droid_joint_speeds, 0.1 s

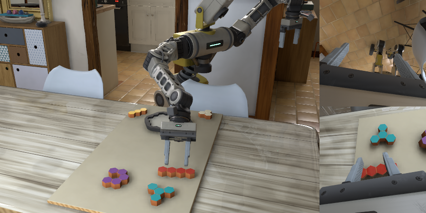R joints 100 56 -121 43 -104 40 47, 604 -670 74, 52 -53 -67, -71 -70 0, 48. L joints -15 132 39 108 134 -92 39, 352 265 249, 0 0 -100, 0 -100 0, 110. Torso joints 235. Base. Camera 1271 -1246 645, -72 56 -40, 61 79 -1

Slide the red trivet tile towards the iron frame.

[-0.13, -0.07, 0.05, -0.20, 0.13, -0.08, -0.14, 0.56, 0.01, 0.00, 0.00, 0.01, 0.00, 0.00, 0.01, 0.00, 0.000, 0.000, 0.000, 0.00]
